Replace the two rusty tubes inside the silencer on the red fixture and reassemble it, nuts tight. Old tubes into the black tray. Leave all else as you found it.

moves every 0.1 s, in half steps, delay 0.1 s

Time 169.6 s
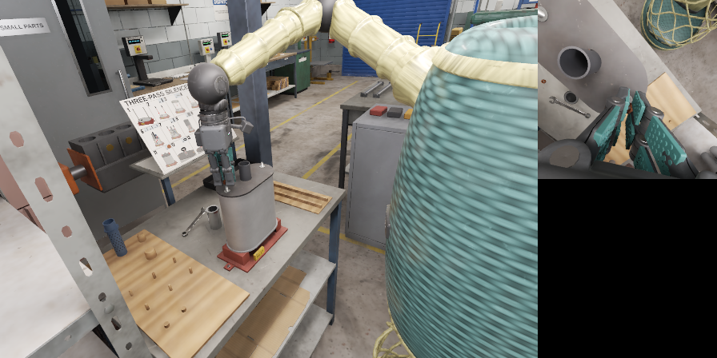C529 R464584408500600500491500400007e542497494

R448502536500544500500e490504497
R429524551501562498500e476512495
R418540558501578498500e468510489
R414548560502592501500e465508486
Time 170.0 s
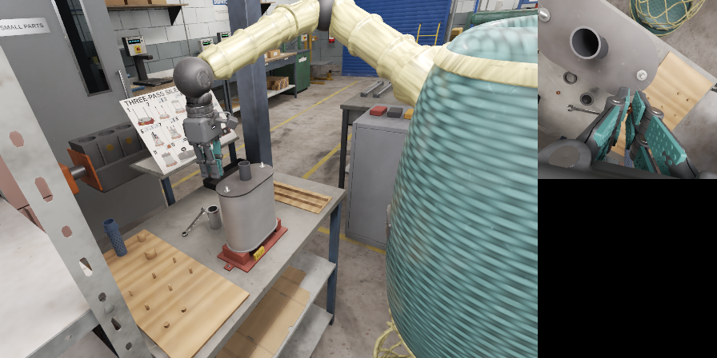C529 R453584416501600499459500409007e540497493

R418554558503600502500e462508484
R422556556503602502500e459510481
R425558553502602501500e457512480
R427560550502602501500e453516479
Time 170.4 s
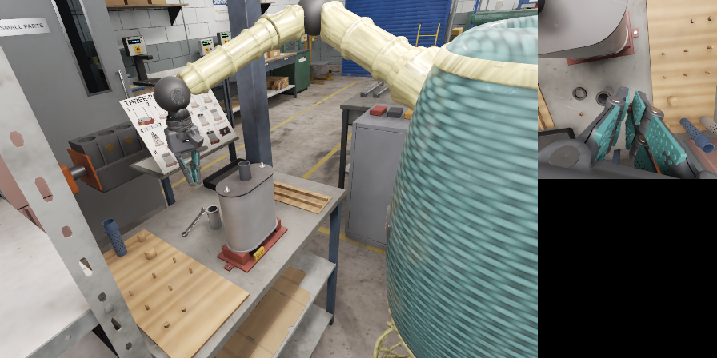C529 R433596431501600500405501469007e528500488

R430562550502602501500e452516477
R433566549502602501500e451520475
R435570546502602501500e449526474
R436576545502602501500e446532472
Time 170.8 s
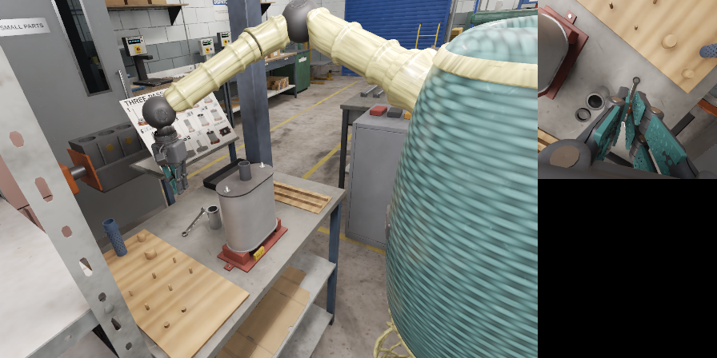C529 R419609441501600499407501536007e520504485

R437584543502602501500e443538469
R440592540502600501500e441546468
R451600535502592501500e444550468
R462604527502582501500e452554471
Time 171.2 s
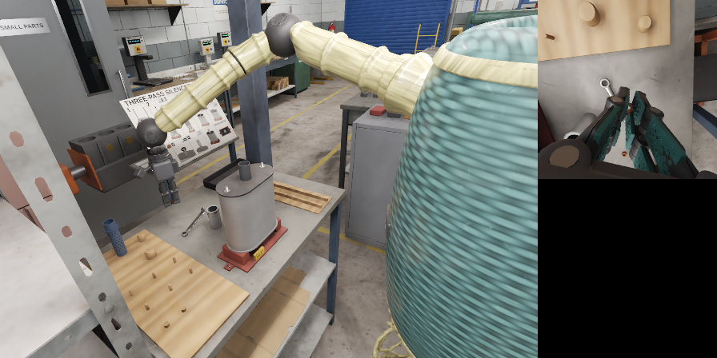C529 R404630452501600499467501594007e504516476

R476590515503562502500e461552478
R491574506502540501500
R497550500502520501500
R501530498
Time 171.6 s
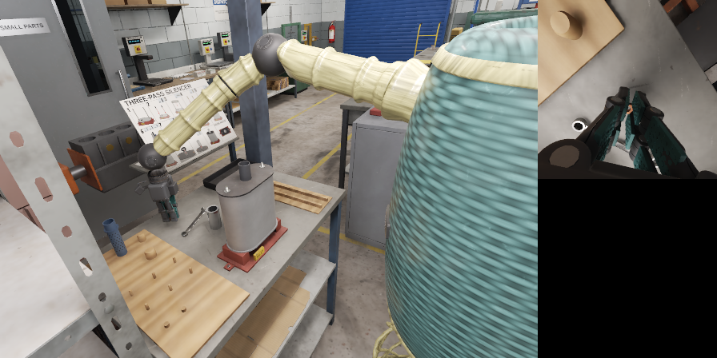C529 R400647455500600499506500600007e499524473

R501514498
hold
hold
R500500500500500500500
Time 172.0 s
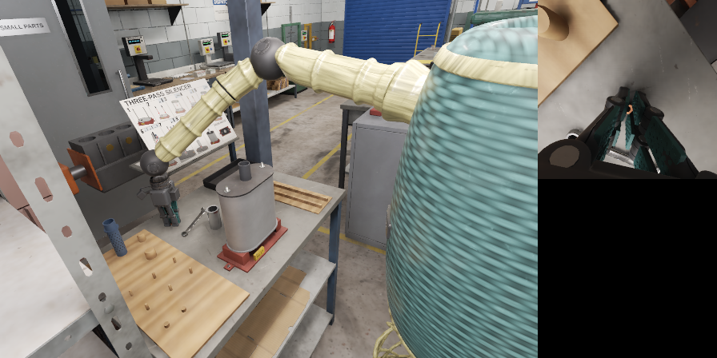C529 R400651455500600500508500600007e497526472

hold
hold
hold
R498500499500500500532
hold
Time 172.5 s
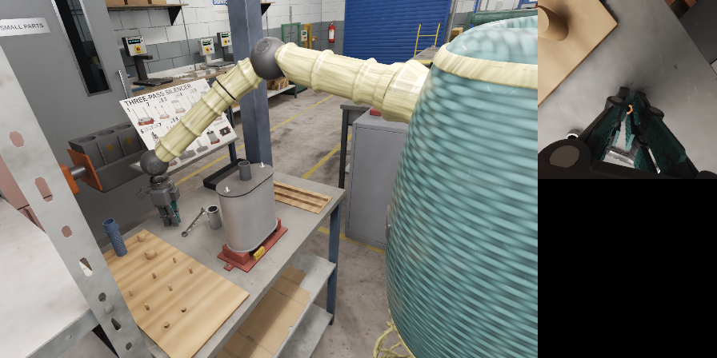C529 R400651455500600500508500600007e497525472

R500502500
hold
R501498498
R503476500498498499500
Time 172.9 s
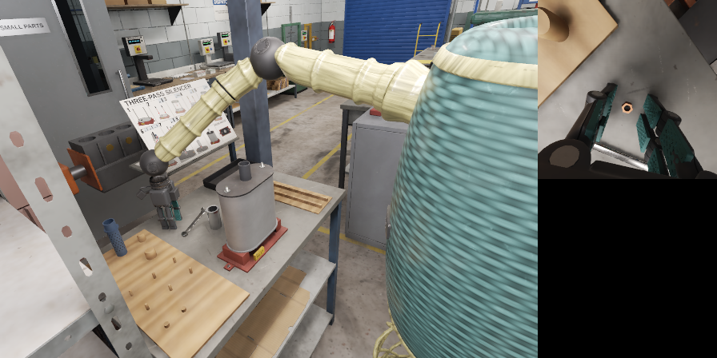C529 R400650455500600501509499600040e497525472

R505448496498494499500
R516418492499486502500e530450517
R531400489500480500500e546436525
R548392483500476500500e555428527
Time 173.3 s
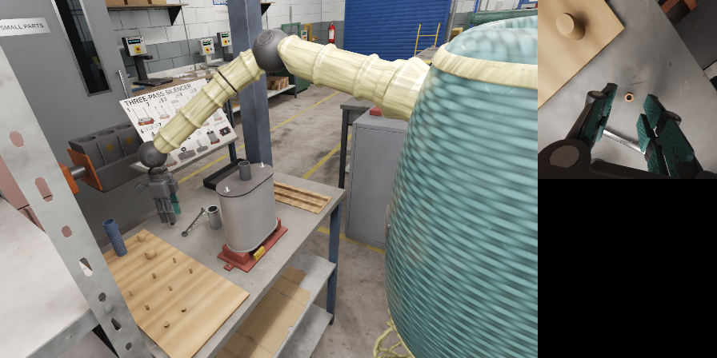C529 R401640455500600500503500600040e501518474

R558396479500470500500e564426528
R568400476500468497500e568432529
R576404472500466497500e571438529
R582410472500464497500e577444528
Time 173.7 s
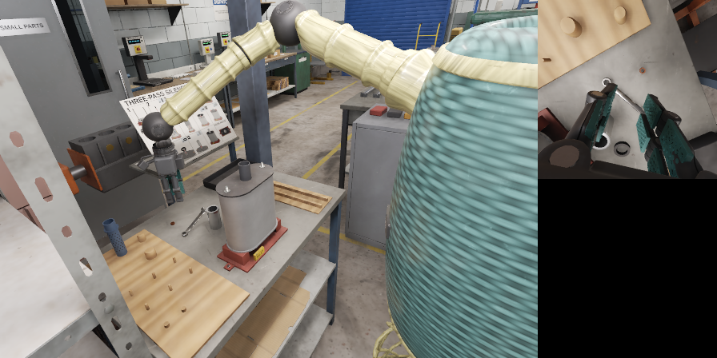C529 R414617450499600500482500598040e515502480

R586414470498464499500e579450528
R587418468498464499500e579458528
R590420468500462497500e581462526
R594422466500462497500e582468524
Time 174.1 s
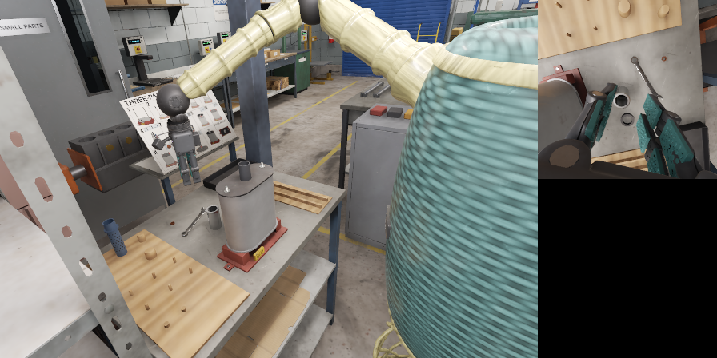C529 R435596443499600500453500588040e538489488

R595426464500464497500e583472523
R597430465500466497500e582478522
R599434465500468497500e582484522
R599440465500472497500e580488520
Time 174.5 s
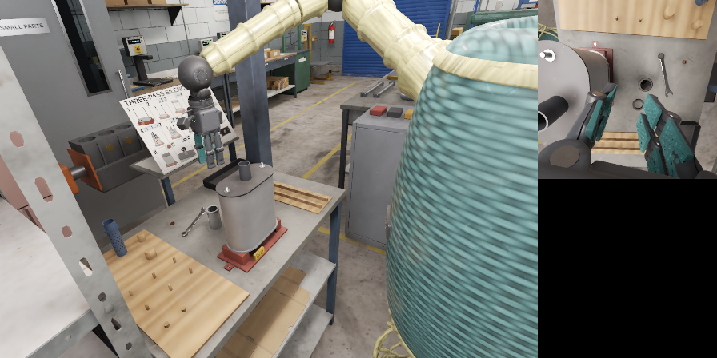C529 R456580435499600500431499573040e557483493

R594452466500476497500e572494517
R580472470500480497500e558502513
R562494477500486497500e537506511
R534518485500492497500e512508507
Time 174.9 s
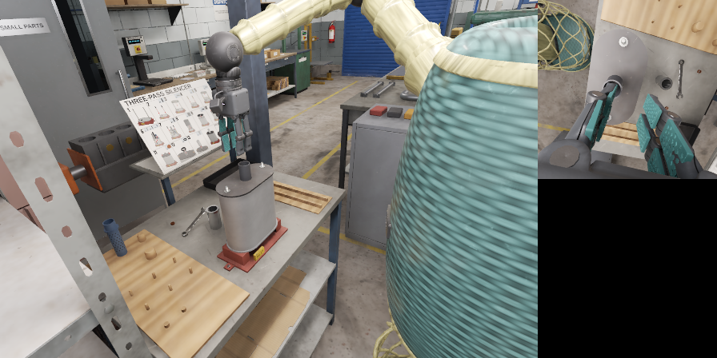C529 R475572428499600500420499560040e570483496

R512530494500496497500e495510506
R502522497
hold
R501500498
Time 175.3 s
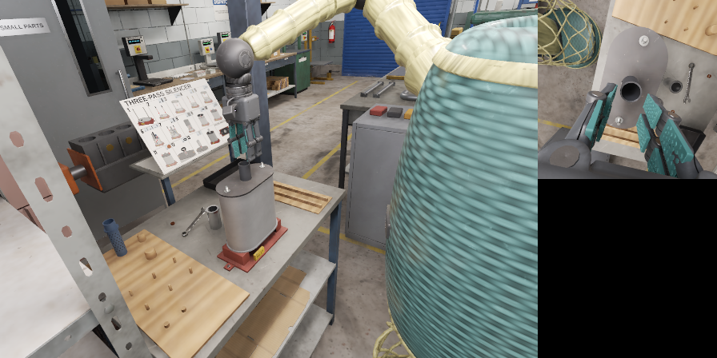C529 R478576427500600500418500557040e569485497

hold
hold
hold
hold
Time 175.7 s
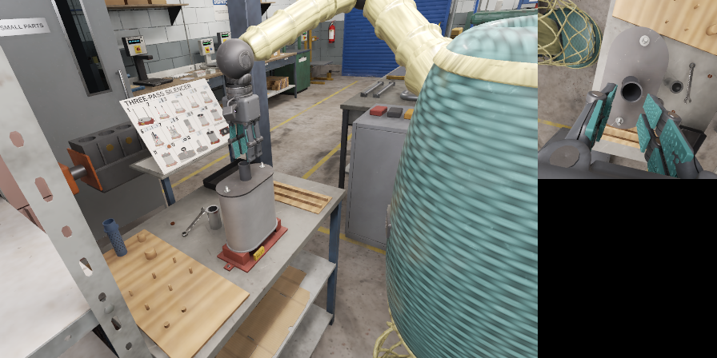C529 R478576427500600500418500558040e569485497

hold
R500500500
hold
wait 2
R500518500502500501540
